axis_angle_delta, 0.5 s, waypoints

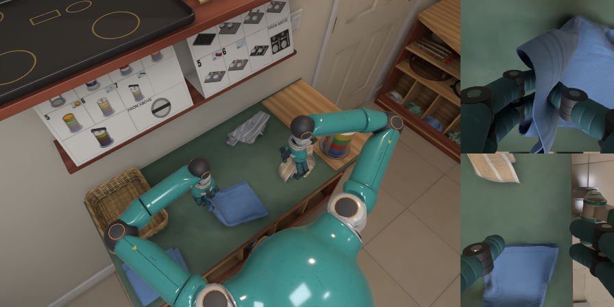R 339 -251 205, 0 -1 -100, -100 1 0, 55, tips 0 -37 145, 12 35 146, -12 36 146. L 447 61 101, 1 0 -100, 0 -100 0, 0, tips 0 15 143, 12 0 145, -12 1 145. Base. Camera -32 229 1148, 48 -29 -83, -55 -84 -3

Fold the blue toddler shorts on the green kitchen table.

right position: 0.0 0.0 0.0; gripper: 5.5; index: 0.0 0.0 0.0; middle: 0.0 0.0 0.0
left position: -0.3 -5.7 2.2; rotation: -0.88 0.32 -0.35 0.2; gripper: 0.0; thumb: 0.0 -3.0 -1.7; index: 0.0 2.3 -1.5; middle: 0.0 2.4 -1.6
base: 0.0 0.0 0.0
